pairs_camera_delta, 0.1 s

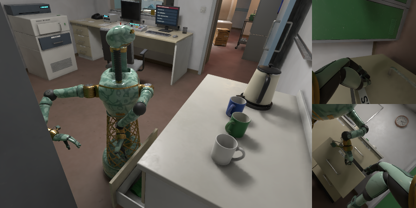R -476 248 1020, 49 80 34, 82 -29 -49, 81, tips 13 -11 103, 18 89 104, 4 89 105. L -186 328 1066, 55 82 16, 48 -46 74, 0, tips 13 -33 104, 17 -45 106, 4 -45 105. Camera 1440, 6 -83 -56

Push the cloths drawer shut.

R: position x=+0 y=+0 z=+0 rotation rx=+0.1 ry=+0.0 rz=-0.1 grip=-1 thumb thumb_x=+0 thumb_y=+0 thumb_z=+0 index index_x=+0 index_y=+0 index_z=+0 middle middle_x=+0 middle_y=+0 middle_z=+0 | L: position x=+14 y=+15 z=+0 rotation rx=+0.1 ry=+0.0 rz=+0.3 thumb thumb_x=+0 thumb_y=-2 thumb_z=+0 index index_x=+0 index_y=+3 index_z=-1 middle middle_x=+0 middle_y=+2 middle_z=+0
